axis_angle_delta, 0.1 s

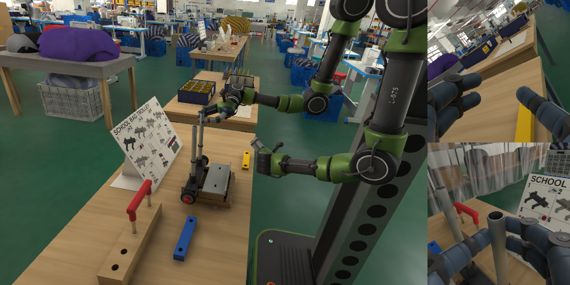R 554 5 295, 68 69 -23, 71 -70 1, 9, tips 0 -15 144, 12 12 146, -12 12 146. L 311 -133 148, 33 -94 -3, -75 -24 -62, 36, tips 0 27 145, 12 -26 146, -12 -26 147. Base. Camera 371 869 685, 13 -86 -49, -98 -19 7

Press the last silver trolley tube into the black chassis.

right position: 0.0 0.0 0.3; rotation: -0.35 0.94 0.05 0.7; gripper: 0.0; thumb: 0.0 2.6 -1.4; index: 0.0 -2.2 -1.1; middle: 0.0 -2.3 -1.2
left position: 0.1 0.0 0.0; rotation: -0.21 0.97 -0.11 0.1; gripper: 3.6; thumb: 0.0 -0.1 0.0; middle: 0.0 0.0 0.0
base: 0.0 0.0 0.0
